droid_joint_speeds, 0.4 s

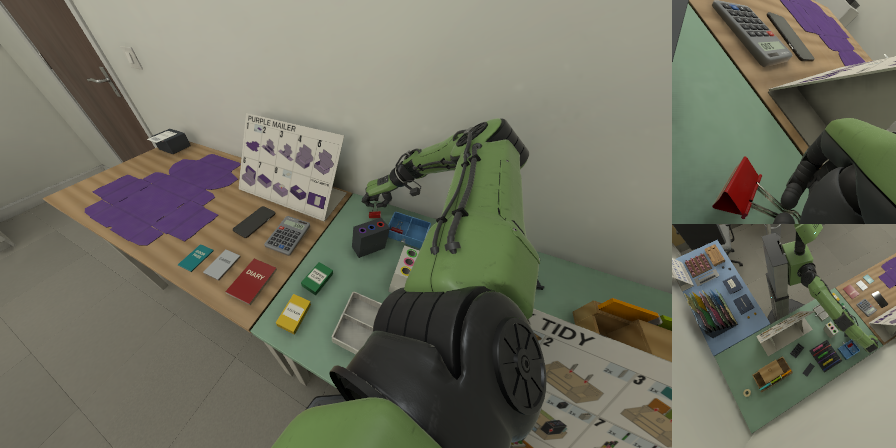R joints -52 102 60 44 71, 406 -622 37, 8 -12 -99, 84 54 0, 0, tips 17 35 106, 19 56 108, 7 44 64, -10 42 57. Torso joints 610. Base. Head -49 46. Camera 103 -61 587, 46 -52 -72, -75 -66 0

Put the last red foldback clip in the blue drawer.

[0.01, 0.01, -0.02, 0.03, 0.01, 1.00, -0.001, -0.003, 0.001, 0.000, 0.003, 0.001, 0.000, 0.000, 0.007, 0.000, 0.000, 0.007, 0.100, 0.000, 0.000, 0.000, 0.00, 0.00]
